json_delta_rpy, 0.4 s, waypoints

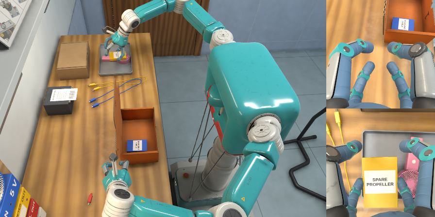R 574 -416 121, 51 1 -86, -58 -73 -35, 74, tips 0 -42 123, 43 0 123, 0 45 124, -47 0 124. L 549 295 176, 7 -80 -59, -67 -48 57, 31, tips 0 22 123, 23 0 123, 0 -22 123, -23 0 123. Base. Camera 474 725 958, -11 -65 -75, -99 12 3

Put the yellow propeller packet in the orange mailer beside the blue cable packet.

{"right": {"position": {"x": -4.4, "y": -0.1, "z": 22.4}, "rotation": {"roll": 0.0, "pitch": 0.0, "yaw": -0.1}, "grip": 0.47, "thumb": {"thumb_x": 0.0, "thumb_y": 0.0, "thumb_z": 0.1}, "index": {"index_x": 0.6, "index_y": 0.0, "index_z": -0.8}, "middle": {"middle_x": 0.0, "middle_y": -14.0, "middle_z": -2.0}, "ring": {"ring_x": 16.4, "ring_y": 0.0, "ring_z": -2.2}}, "left": {"position": {"x": 0.0, "y": 0.1, "z": -0.1}, "thumb": {"thumb_x": 0.0, "thumb_y": 0.1, "thumb_z": 0.0}, "index": {"index_x": -0.3, "index_y": 0.0, "index_z": 0.0}, "middle": {"middle_x": 0.0, "middle_y": -0.3, "middle_z": 0.1}, "ring": {"ring_x": -0.3, "ring_y": 0.0, "ring_z": 0.1}}, "base": {"forward": 0.1, "left": 0.0, "turn_left": 0.0}}
